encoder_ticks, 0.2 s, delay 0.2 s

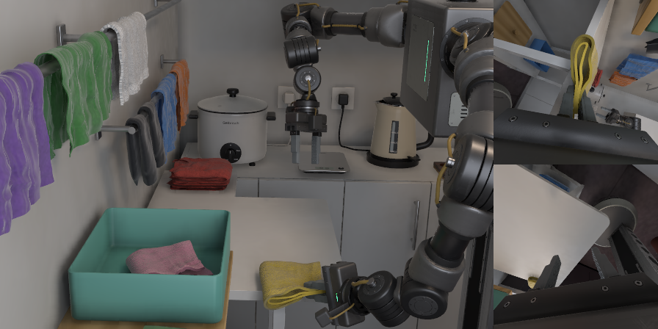R joints 90 39 -107 134 -59 -12 50, 369 -161 130, 0 31 -95, -77 -61 -19, 60. L joints 44 70 -120 98 37 25 -37, 384 345 14, 54 -77 -34, 19 -28 94, 10. Torso joints 841. Base. Camera 497 1540 645, 2 -95 -30, -100 -2 1
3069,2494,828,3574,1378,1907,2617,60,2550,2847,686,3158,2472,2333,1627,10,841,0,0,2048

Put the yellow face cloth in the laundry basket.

3069,2493,828,3574,1377,1907,2618,60,2679,2943,700,3355,2273,2178,1596,5,841,0,0,2048
